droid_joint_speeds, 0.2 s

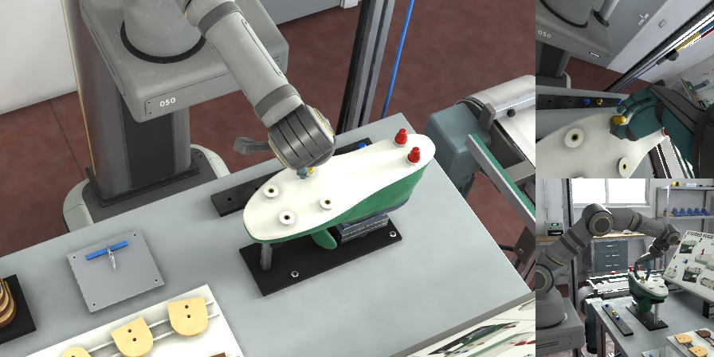R joints 21 40 32 74 10 93 -127, 465 61 200, 1 1 -100, -69 73 0, 23, tips 13 22 105, 20 57 106, 5 57 105. Torso joints 570. Base. Camera 1105 -370 1223, -51 29 -81, 44 90 5

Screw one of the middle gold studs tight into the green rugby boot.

[-0.03, 0.03, 0.02, -0.05, -0.08, 0.07, -0.08, 0.72, 0.000, 0.000, 0.000, 0.000, 0.000, 0.000, 0.000, 0.000, 0.000, 0.000, 0.000, 0.000, 0.00]
